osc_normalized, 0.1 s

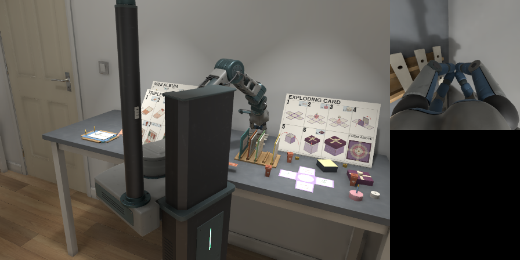R 106 -779 61, 28 -65 -71, -45 -74 50, 5, tips 0 -12 158, 13 0 158, 0 12 158, -13 0 158. Base. Camera -678 553 557, 66 -68 -33, -71 -70 3

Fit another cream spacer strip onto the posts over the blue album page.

[0.003, -0.008, -0.044, 0.000, 0.000, 0.000, 0.96, 0.000, 0.000, 0.000, 0.000, 0.000, 0.000, 0.000, 0.000, 0.000, 0.000, 0.000, 0.000, 0.000, 0.000, 0.000]
